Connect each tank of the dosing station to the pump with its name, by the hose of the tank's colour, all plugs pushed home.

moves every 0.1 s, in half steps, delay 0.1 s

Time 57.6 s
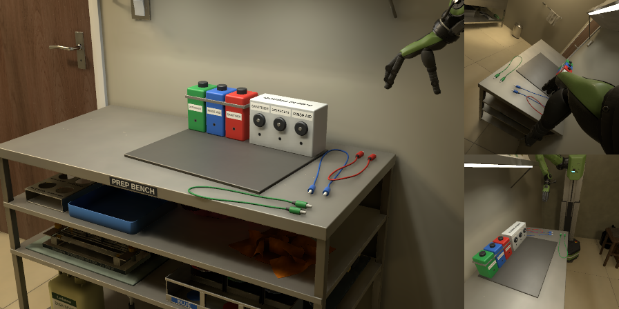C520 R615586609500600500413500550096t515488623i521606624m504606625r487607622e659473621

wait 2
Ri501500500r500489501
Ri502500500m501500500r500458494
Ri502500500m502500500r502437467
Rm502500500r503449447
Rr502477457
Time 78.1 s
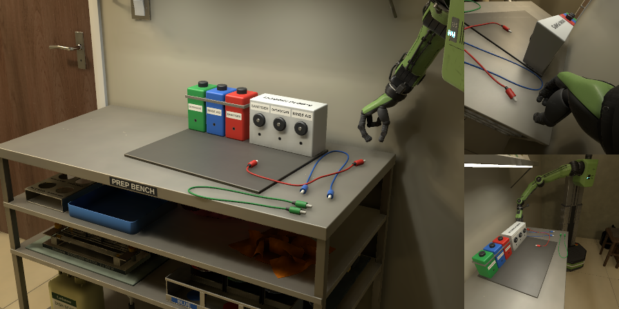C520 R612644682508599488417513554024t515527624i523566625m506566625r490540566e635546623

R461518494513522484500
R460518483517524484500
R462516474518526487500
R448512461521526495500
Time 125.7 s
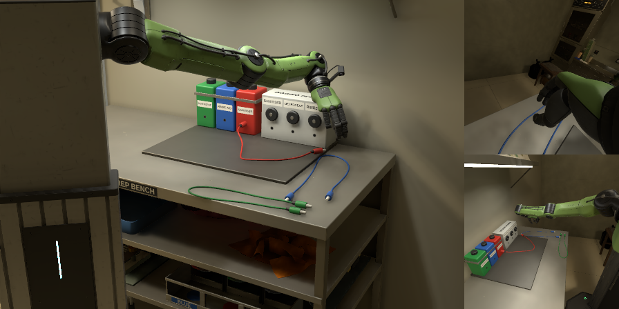C520 R581632654526595484504482402027t515525624i524568625m506568625r490540566e513580638

R500544500e500546500
R500544500e500546500
R500542500e500544500
R500536500e502542498
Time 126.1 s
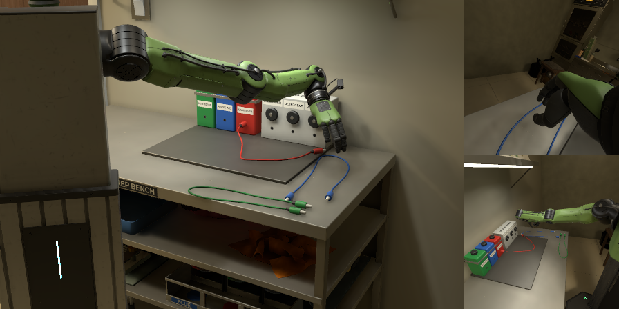C520 R581642654526595484504482402027t515525624i524568625m506568625r490540566e513590638

R500520500e502528498
hold
hold
hold
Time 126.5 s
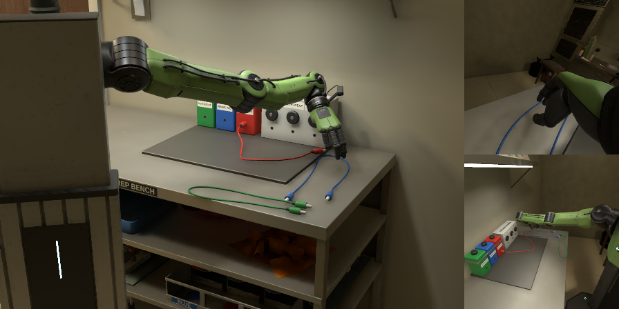C520 R581646654526595484504482402027t515525624i524568625m506568625r490540566e514596638

hold
hold
R503486517507494505500
R504472535515488510500
R496466552518484515500
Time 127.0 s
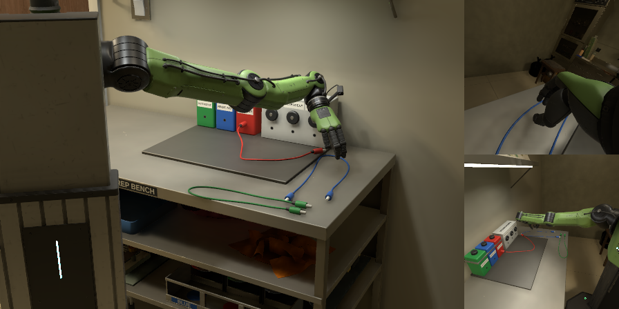C520 R581645655525596486506484401027t515525624i524568625m506568625r490540566e514595638

R482472562517480519500
R468486572517476523500
R456500574514474525500
R445512574509476522500
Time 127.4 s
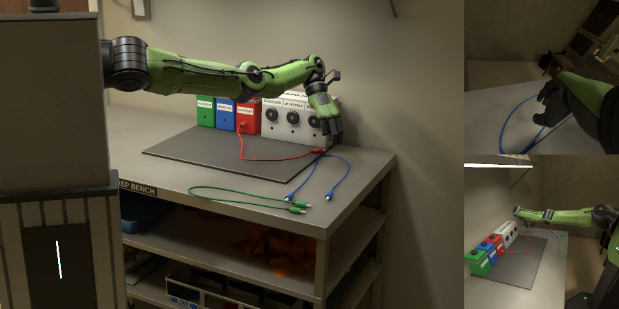C520 R578640668512599501521498402027t515525624i524568625m506568625r490540566e512591642

R440514567505478517500
R445514554502486512500
R455508537501492508500
R477504519
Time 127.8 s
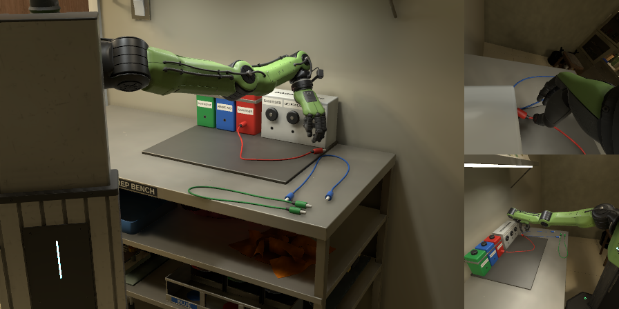C520 R565642683499600506535506406027t515525624i524568625m506568625r490540566e507592648

R493502505500498502500
hold
hold
R508502501501498492500
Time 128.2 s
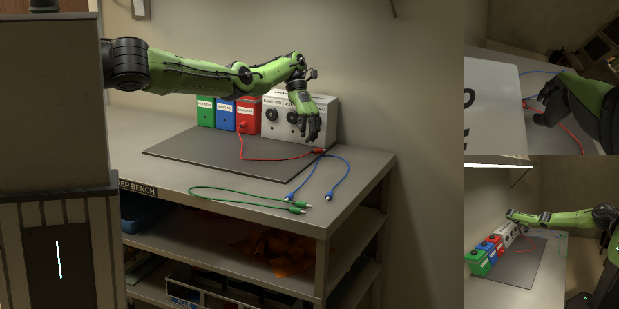C520 R562643685496600506537506407027t515525624i524568625m506568625r490540566e506592649

R516508501501496484500
R522516502501494480500
R524522502502492478500
R522534504503492480500
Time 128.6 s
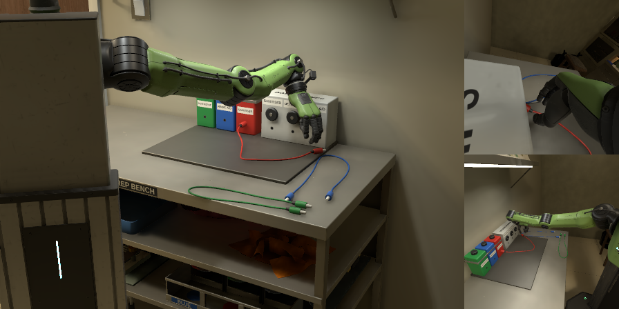C520 R565645685505600506539503408027t515525624i524568625m506568625r490540566e506596647

R517544505505494485500
R512542504505496493500
R506534503
R502518502
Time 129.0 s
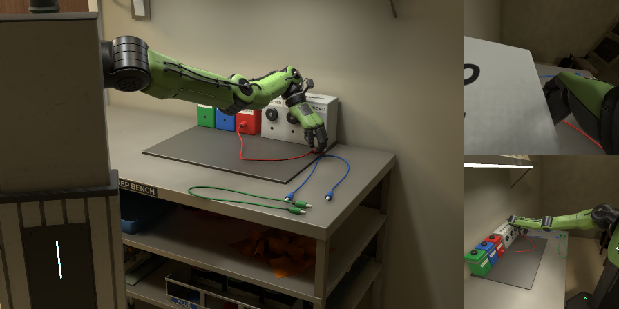C520 R570653686516598509544501410027t515525624i524568625m506568625r490540566e506601645

hold
hold
Rm500501501
Rt500505500i500496500m500497501
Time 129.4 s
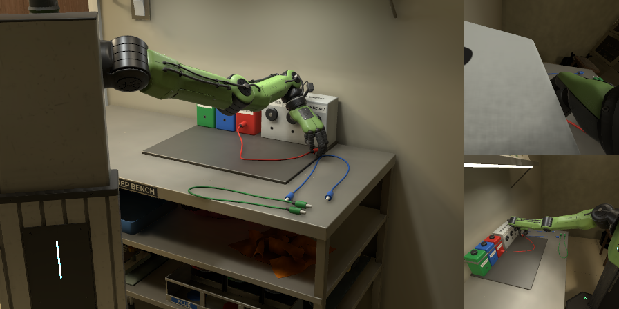C520 R570654686516598510544502410027t515525624i524568625m506567624r490540566e506601646

hold
Ri500496500m500497501
R500504502t500504500i500496500m500497501
Rt500504500i500496500m500497501
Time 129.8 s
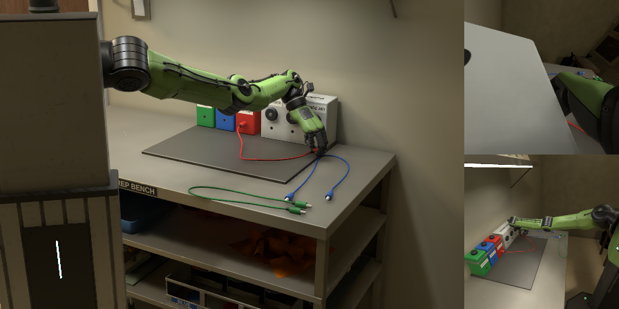C520 R570654686516598510544502410018t515530624i524564625m506564624r490540566e506601646

Rt500504500i500496500m500496501
Rt500499500i500501500m500496501
Ri500501500m500496501
Rt501512496i499494498m500497498r500500499
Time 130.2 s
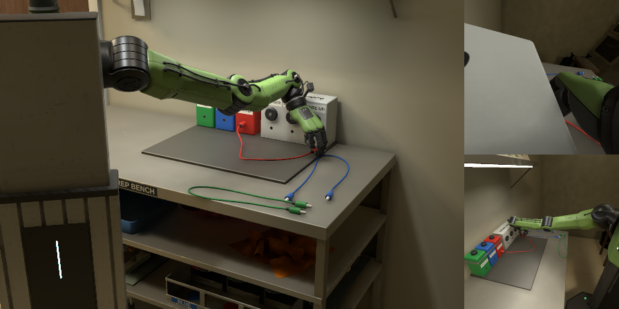C520 R570654686516598510544502410015t515531625i524562625m506560625r490540566e506601645

Rt502525491i498488496m500493496r500500497
Rt503533486i498485494m499490494
Rt503530487m499488494r500500497
Ri498485495r500500497
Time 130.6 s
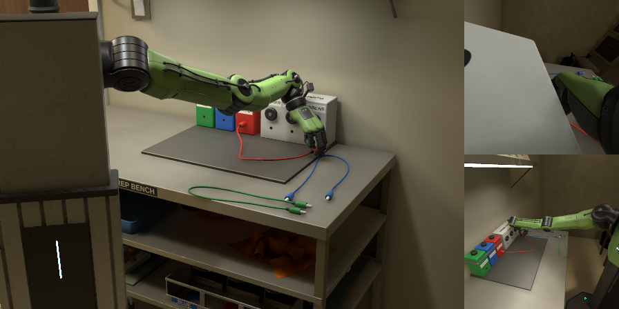C520 R570654686516598510544502410011t515534624i524560625m506559624r490540563e505601646

hold
Rr500500497
hold
Ri497485494r500501497
R500490502
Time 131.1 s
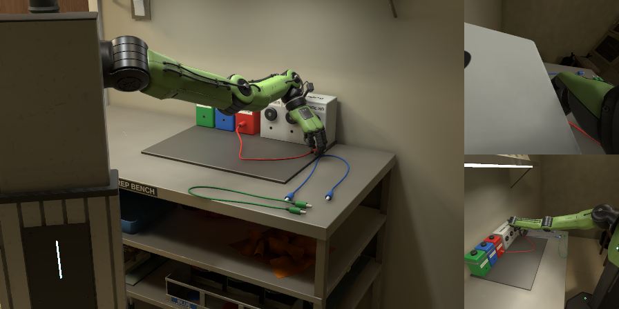C520 R570654686516598510544502410010t515534624i524560625m506560624r490540559e505601646

R500464502
R503448496496496497500t504528488r500501498
R504452488490488488500
R505464485487482480500
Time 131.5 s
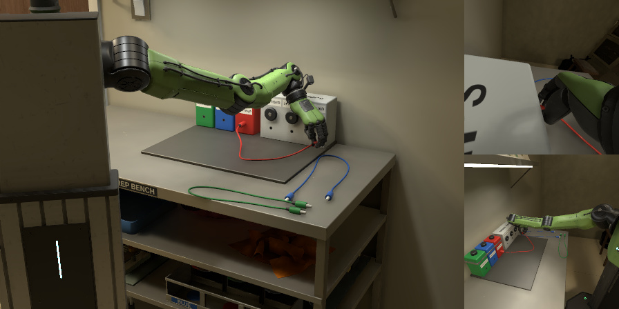C520 R570647686517598508546499411010t515534624i524560625m506560624r490542557e507600644

R502472486488478476500r500502499
R495476493490476476500
R490478500494474477500
R478482511498472477500
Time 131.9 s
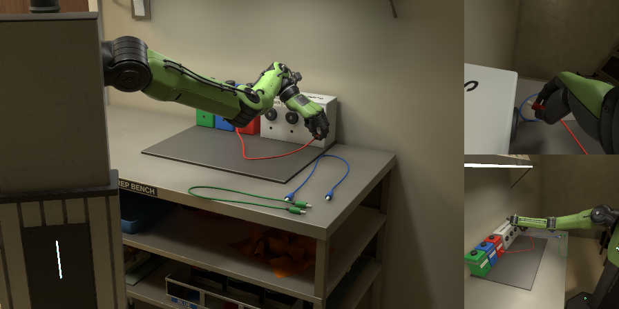C520 R571641684533594504558483421010t515534624i524560625m506560624r490544555e511605635

R464490521501472480500
R447496530507472485500
R429502537514472490500
R418506543519474497500
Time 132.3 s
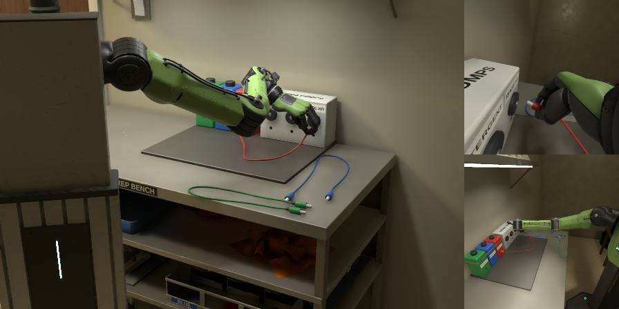C520 R562639689544589515571476434010t515534624i524560625m506560624r490544555e513609626

R413510547520478503500
R414516545519480509500
R416524543516484513500
R425528536514488514500
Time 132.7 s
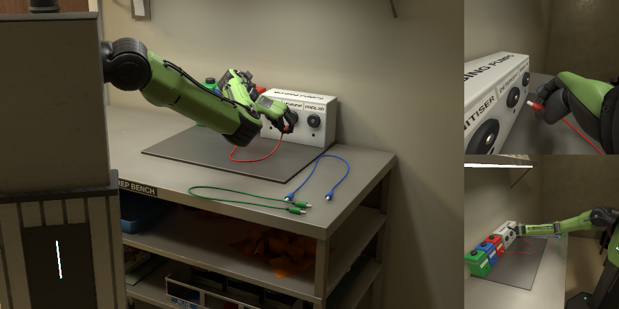C520 R544642698537586534581487443010t515534624i524560625m506560624r490544555e511615624

R438526530512490514500
R458520520509494510500
R480510509
hold
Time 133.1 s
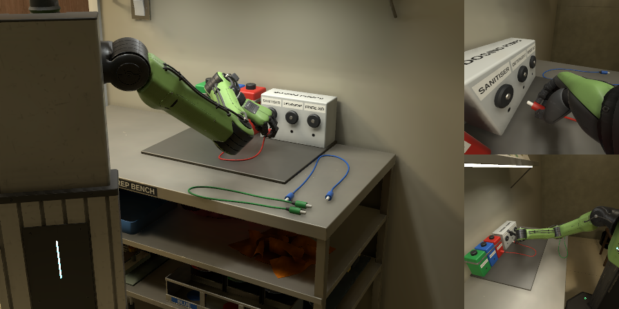C520 R532646704528586542585498448010t515534624i524560625m506560624r490544555e505621625

hold
hold
R500496500
R500482500e500484500
R500464500e500466500
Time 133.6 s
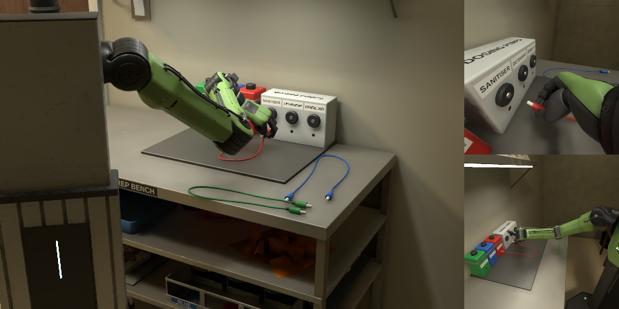C520 R532646704528586542585498448010t515534624i524560625m506560624r490544555e505621625

R500450500e502454500
R500444498e502452502
R500448498e502452502
R500454500e500454500
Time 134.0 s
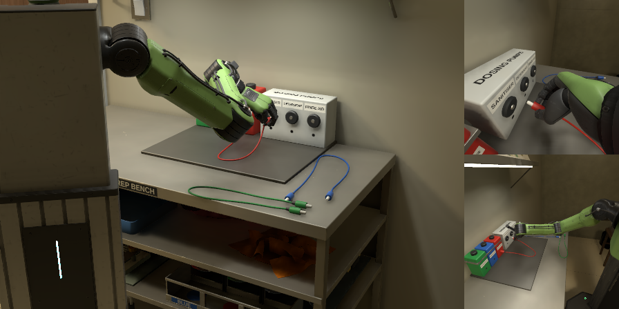C520 R532635704528586542585498447010t515534624i524560625m506560624r490544555e505613626

R500458500e500456500
R500468500e499462496
Re499480496
hold
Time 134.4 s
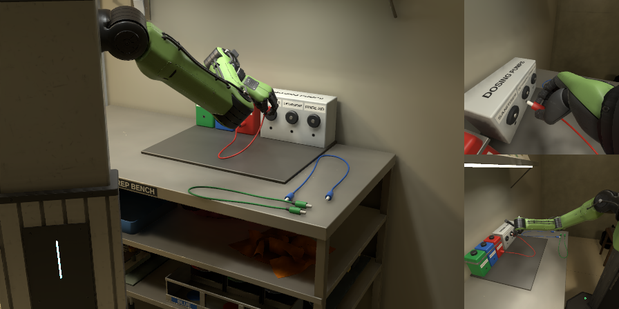C520 R532628704528586543585498448010t515534624i524560625m506560624r490544555e505603625

hold
Rt505528488i497484494
hold
R498502500
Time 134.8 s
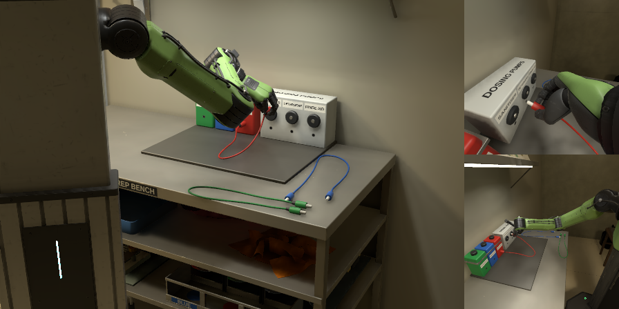C520 R532628704528586543585499448010t515534624i524560625m506560624r490544555e505603625

R493520503499498504500
R489544506501498506500
R487562508501498508500
R485566508500498510500
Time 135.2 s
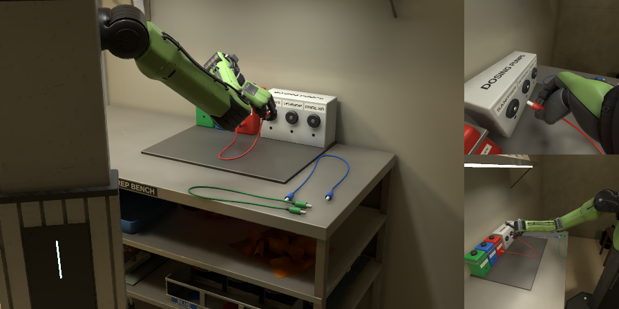C520 R531634705525587543586501448010t515534624i524560625m506560624r490544555e503605625

R485558506501498508500
R489544504501498506500
R494524501
hold
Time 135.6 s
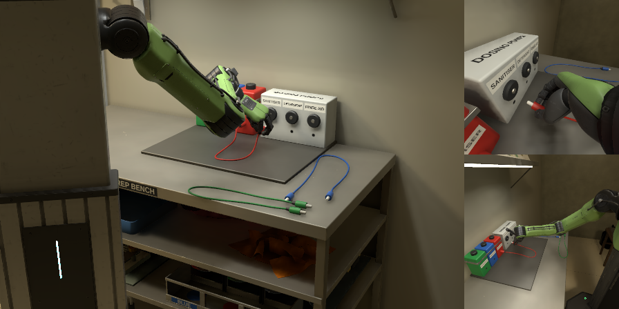C520 R528645706519588544586506450010t515534624i524560625m506560624r490544555e499609624

hold
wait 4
R498498502
hold
hold
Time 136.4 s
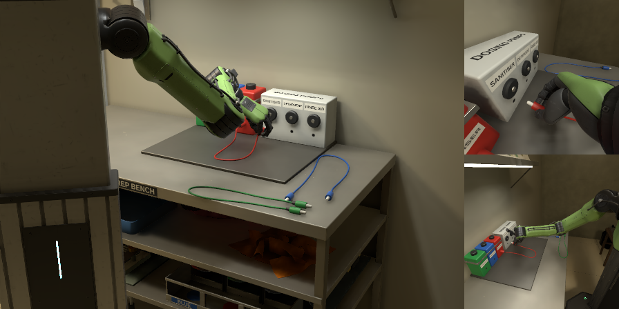C520 R528645706519588544586507450010t515534624i524560625m506560624r490544555e499609624

R500500500500500500500
hold
R504500501494500501500
R506500503485498504500
R507502507477496506500
R507502509472494510500
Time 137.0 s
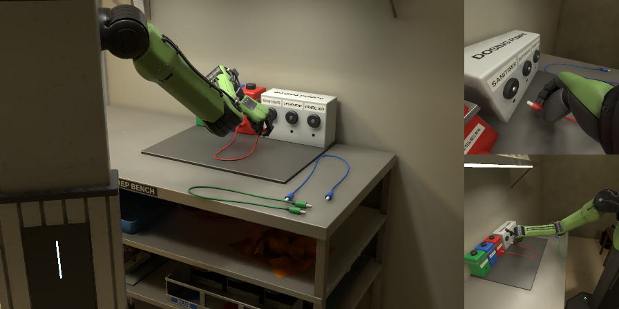C520 R529646706517590540586505450010t515534624i524560625m506560624r490544555e498609626

R508502513473494514500
R509500520477496515500
R512500524488496512500
R516498527497498508500
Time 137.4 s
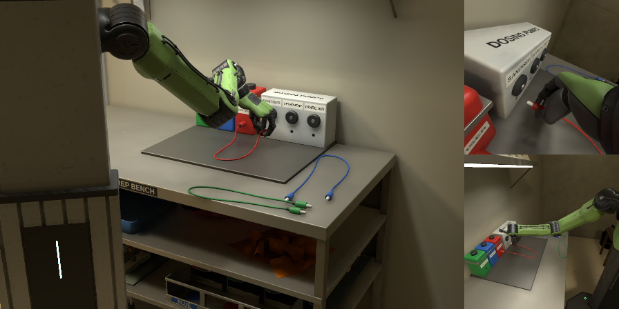C520 R530647709508597522588504452010t515534624i524560625m506560624r490544555e495606636

R513498520501500504500
R508498513502500502500
R507500509502500500500
R506500511502500500500t505527489i497483493
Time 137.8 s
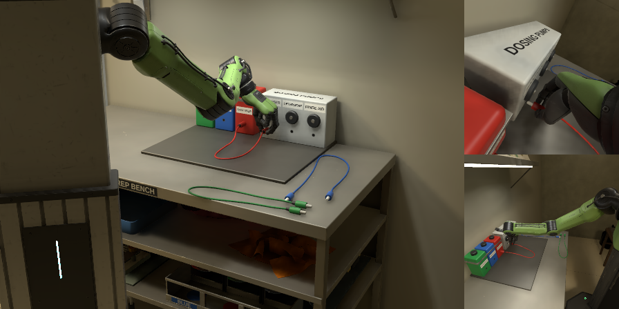C520 R532646713503598521588507453010t515534624i524560625m506560624r490544555e493602642

R508498513504500503500
R506500513
R502500511502500502500
hold
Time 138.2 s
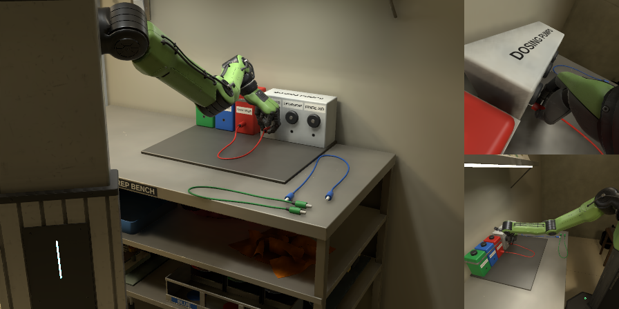C520 R534646715501597522588509453011t514534624i523560625m506559624r490544555e493601644

hold
hold
hold
R503502505507500495500
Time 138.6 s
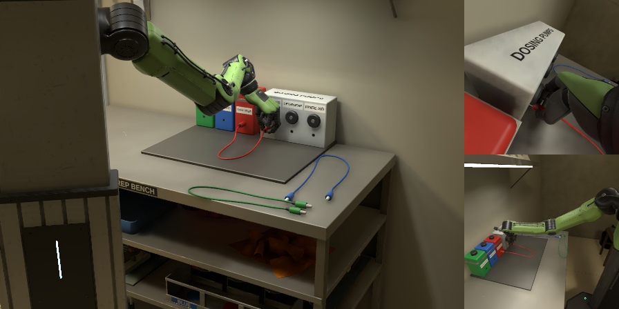C520 R534646715501597522588510453011t514534624i523560625m506559624r490544555e492601644

R503506505513500492500
R503504505511500494500
hold
R501502504
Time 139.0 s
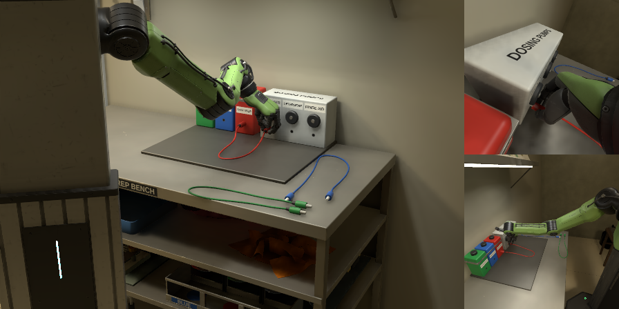C520 R534647716505596528588509453010t514534624i523560625m506559624r490544555e493602642

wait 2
Rt504521492i498487495m500490496
R500500502t501507498i500496499m500497499
Rt500499500i500501500m500501500
R500502502500500500500t500498500i500502500m500502500
Rt500497500i500503500m500503500
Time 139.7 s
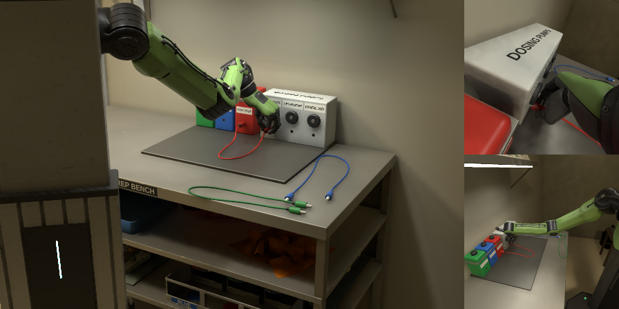C520 R534647716505596528588509453013t514533624i523561625m506560625r490544555e493603641

Rt500497500i500503500m500503500
Ri500503500m500503500
Rt500498500m500501500
R500498500498500502500t501498500i500501500m500501500r500498505
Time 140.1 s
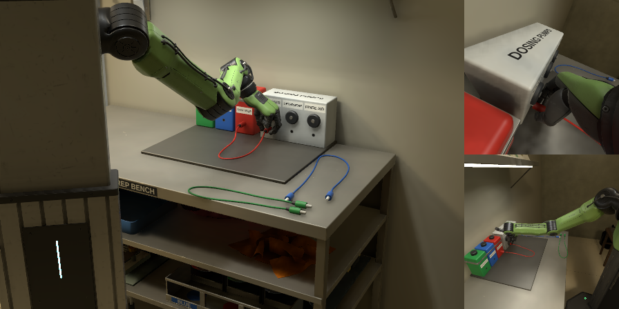C520 R534647716505596528588509453020t514530624i523565625m506564625r490544555e493603641

R500498498493502505500r500497506
R499498496489502508500i501500500r500499506
R497498493486502510500m500501500r500499505
R495496493486502510500r500499505
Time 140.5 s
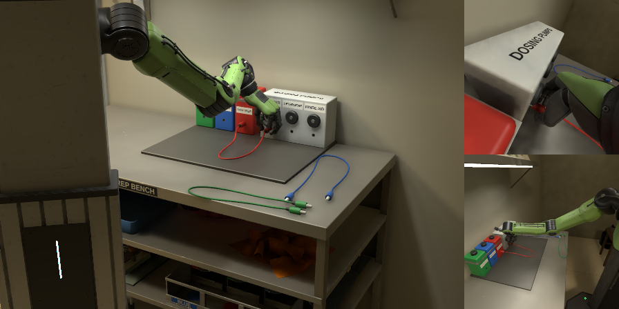C520 R534647715502597524587510452022t514528624i523566625m506565625r490541561e493601644

R495496493490502509500t501503501i500496500m500497501
R498498498t501504501i500495500
Rt500505500i500495500m500496500
R500500500500500500500t500506500i500494500m500494500
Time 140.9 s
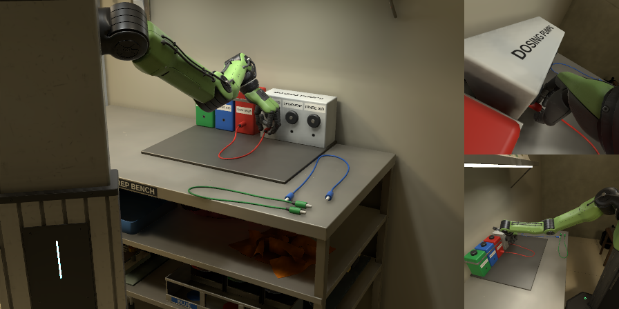C520 R533647714497599517586511450018t515530625i524563626m506563626r490540566e492599647

Rt500506500i500500499
Rt500500499m500495500
Rt500500499i500500499m500494499
Rt501512496i499493498m500495497
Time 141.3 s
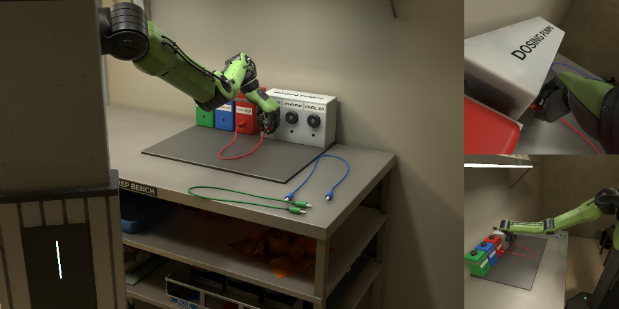C520 R533646714497599517586511450012t515533625i524562625m506558626r490540566e492599647

Rt503531488i497484495m499488493r500500497
Rt505539482i497481494m499485491
R500500502i497482493m499484491r500500497
R501500504500500502500t504531486i497484494m500486493r500500497
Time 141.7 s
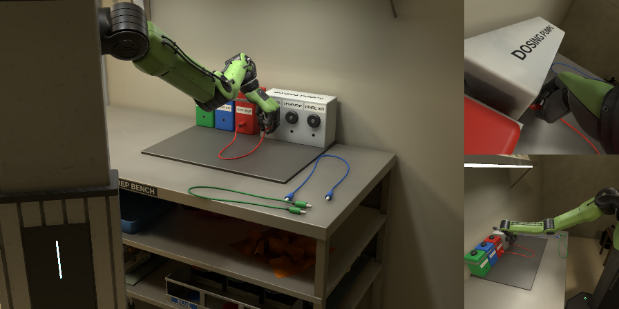C520 R533646714497599517586511450007t515536624i524560625m505556625r490540564e492599647

R502500511502500502500t503526489i497486495m502489494
R502502514502500502500t503521492i498489496m504492496r500500497
R501502518504500503500t503516495i499491498m502494498r500501498
R503502521504498503500t502514496i499492498m500495498r500501499
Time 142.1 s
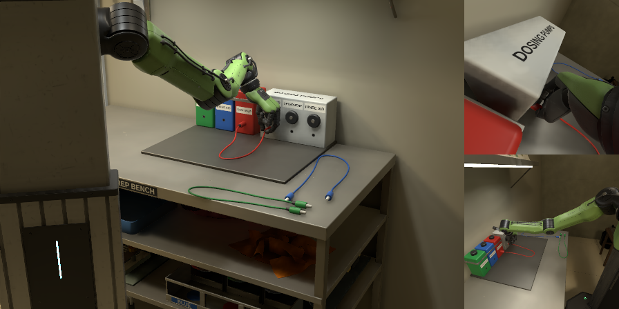C520 R533646714496598517585512449007t514536624i523560625m505556625r490540560e491597649

R504502525504498503500t503515495m500494497r500501501
R501500529506498503500t503516495i499490497m500493497
R499498530t503517494
R501498529t503517493i499489496m501492496
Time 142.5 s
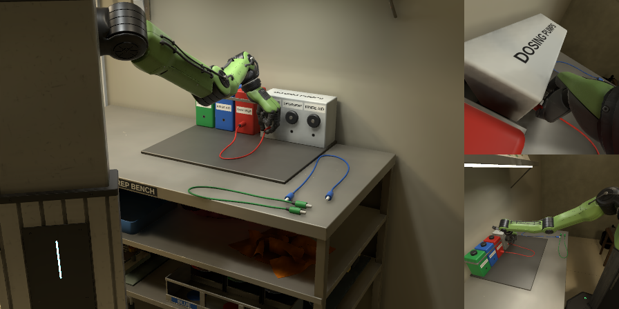C520 R533646715493598517585515449008t513536624i523562626m505557625r490541560e490596651

R504498527
hold
hold
hold
